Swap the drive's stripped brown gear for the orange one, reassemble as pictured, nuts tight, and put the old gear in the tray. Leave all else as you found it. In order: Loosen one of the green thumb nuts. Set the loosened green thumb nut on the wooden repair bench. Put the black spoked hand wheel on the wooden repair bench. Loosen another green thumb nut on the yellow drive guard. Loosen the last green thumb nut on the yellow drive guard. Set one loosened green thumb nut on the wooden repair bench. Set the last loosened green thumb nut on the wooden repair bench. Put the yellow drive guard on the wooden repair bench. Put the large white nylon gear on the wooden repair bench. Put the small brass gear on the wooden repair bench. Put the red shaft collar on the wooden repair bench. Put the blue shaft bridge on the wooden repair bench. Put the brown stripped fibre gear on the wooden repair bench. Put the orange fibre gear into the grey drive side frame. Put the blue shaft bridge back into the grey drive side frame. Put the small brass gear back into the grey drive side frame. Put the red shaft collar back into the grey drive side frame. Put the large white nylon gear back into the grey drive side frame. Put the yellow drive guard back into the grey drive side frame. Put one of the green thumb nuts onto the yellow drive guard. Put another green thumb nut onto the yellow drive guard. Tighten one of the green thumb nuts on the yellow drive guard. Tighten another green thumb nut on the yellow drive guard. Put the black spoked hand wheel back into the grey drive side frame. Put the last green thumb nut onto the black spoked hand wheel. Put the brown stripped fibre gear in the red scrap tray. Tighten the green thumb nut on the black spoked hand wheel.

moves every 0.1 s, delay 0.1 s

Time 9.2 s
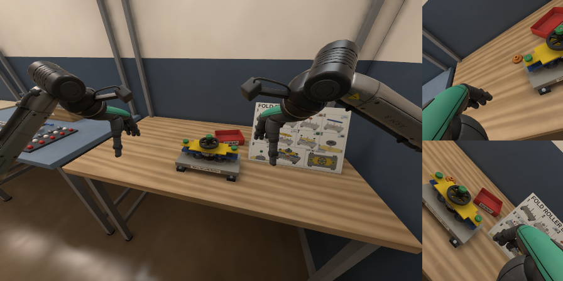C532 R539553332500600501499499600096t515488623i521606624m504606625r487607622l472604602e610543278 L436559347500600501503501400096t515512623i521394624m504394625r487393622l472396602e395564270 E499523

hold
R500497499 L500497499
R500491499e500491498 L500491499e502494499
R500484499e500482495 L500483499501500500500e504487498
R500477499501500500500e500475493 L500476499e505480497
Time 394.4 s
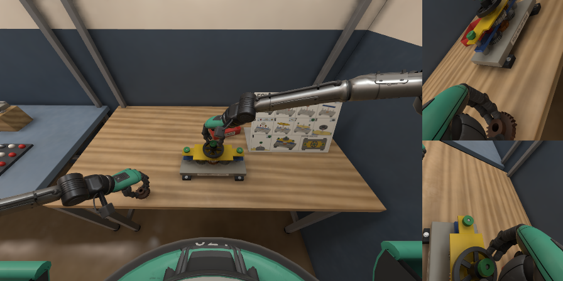C548 R504605346501600500419501558035t515521624i524572625m506571625r490540566l478539559e592522298 L433636308500600500442500418020t515472624i523437625m507437626r490457556l478459551e374539237 E500547

R500500500500467500500e505546500
R501501500500465501500e498547501
R500499500500458501500
R500501499499451500500
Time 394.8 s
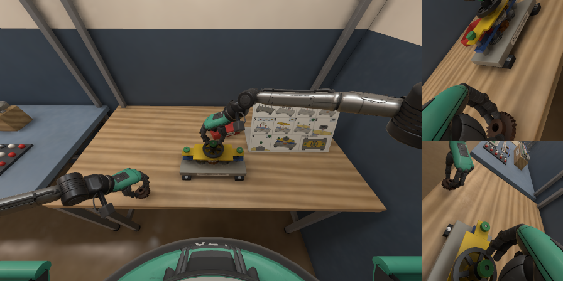C548 R504605347500600500401500515035t515521624i524572625m506571625r490540566l478539559e594538298 L433636308500600501442501418020t515472624i523437625m507437626r490457556l478459551e374539236 E500547

R499499500500447500500
R499500500500446500500
R499500500500445500500
R499500500500445499500e438494513
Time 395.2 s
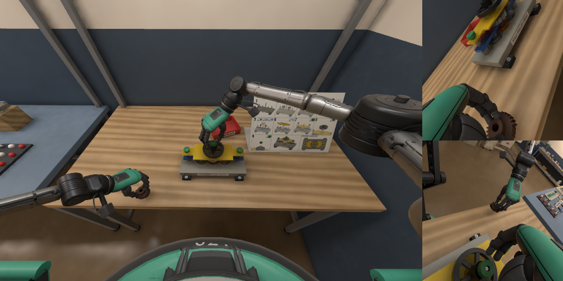C548 R505605346499600500416500445035t515521624i524572625m506571625r490540566l478539559e579546303 L433636308500600500442500418020t515472624i523437625m507437626r490457556l478459551e374539236 E500547

R500499500500446499500 Lt501487497i500507498m499507497
R500498501501447499500
R500503501501462499500
R500510501501480498500
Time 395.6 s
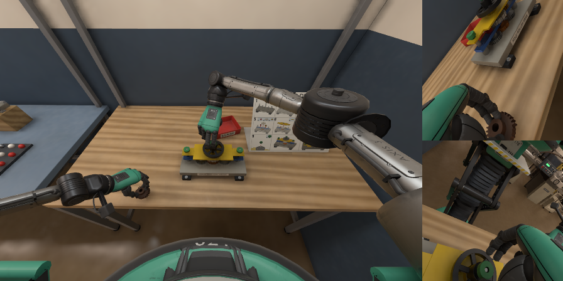C548 R504605346498600499479499402035t515521624i524572625m506571625r490540566l478539559e555545307 L433636307500600500442500418020t515472624i524438625m506437626r490457556l478459551e374539236 E500547

R502510501
hold
hold
R500499500
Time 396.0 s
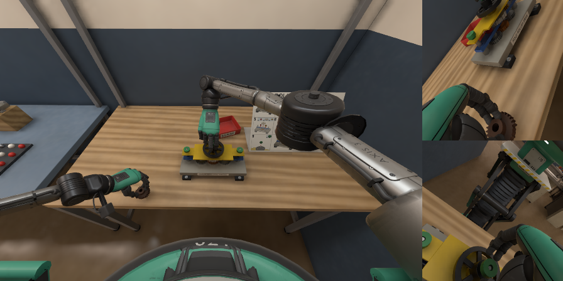C548 R504608346499600499496499400035t515521624i524572625m506571625r490540566l478539559e548546306 L433636308500600500442500418020t515472624i524438625m506437626r490457556l478459551e374539236 E500547

Rt500502500i500499500m501498500
Rt500505500i500495500m501495500
hold
Rt500504500i500495500m500495500
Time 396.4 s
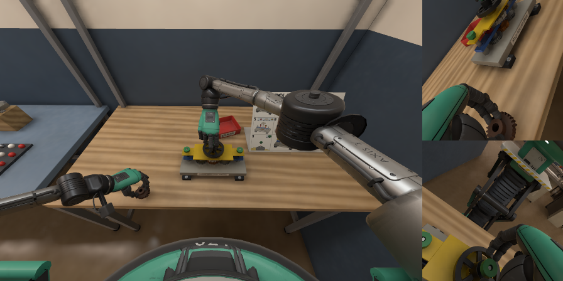C548 R504608346500600500496500400032t515523624i524571625m506570625r490540566l478539559e548546306 L433636308500600500442501418020t515472624i524438625m506437626r490457556l478459551e374539236 E500547

Rt500504500i500495500m500495500
Rt500499500i500495500m500495500
Ri500495500m500499500
Ri500497500
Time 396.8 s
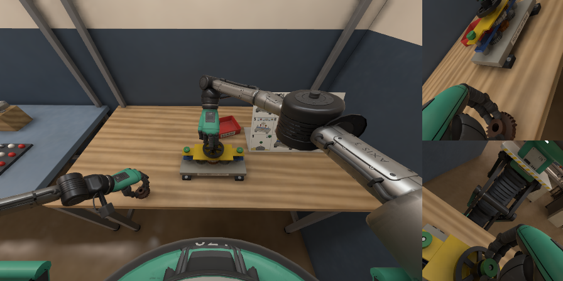C548 R504608346500600500496500400023t515526625i524564625m507565626r490540566l478539559e548546306 L433636308500600500442500418020t515472624i524438625m506437626r490457556l478459551e374539236 E500547

Rt501508498i499498499m499496498
Rt501514497i499496498m499494497r500500497l501501498
R500500500500501500500t501512498m500494498e500496501
R500500500500518500500t501512497i499494498m500494498r500500497l501501497
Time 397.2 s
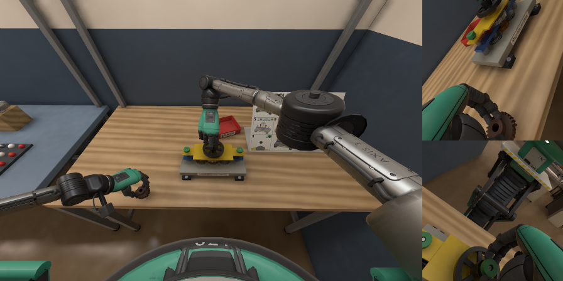C548 R504608346500600500496500400021t515527624i524563625m506563625r490540564l479539558e548546306 L433636308500600500442500418020t515472624i524438625m506437626r490457556l478459551e374539236 E500547

R500500500500541500500r500500497l501500498
R501501500500554500500t501513497m499493498l500500498e561503498
R501501500500557500500t501514496i499493498m500492497r500500497l500500498
R501501500501558501500t501516496i499492498m500491497r500500497l500500498
